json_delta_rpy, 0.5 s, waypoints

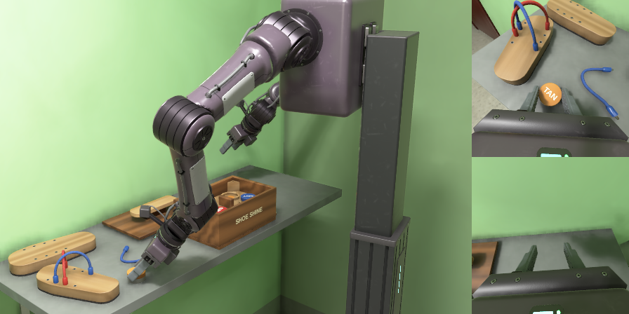R 498 -311 151, 68 -14 -72, -20 -98 0, 53. L 398 345 26, 63 22 -74, 33 -94 0, 44. Base. Camera -423 1340 729, 45 -84 -31, -88 -48 0

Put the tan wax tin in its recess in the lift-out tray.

{"left": {"position": {"x": -0.3, "y": -23.6, "z": 57.9}, "rotation": {"roll": 0.0, "pitch": 0.1, "yaw": -3.4}, "grip": 0.31}}
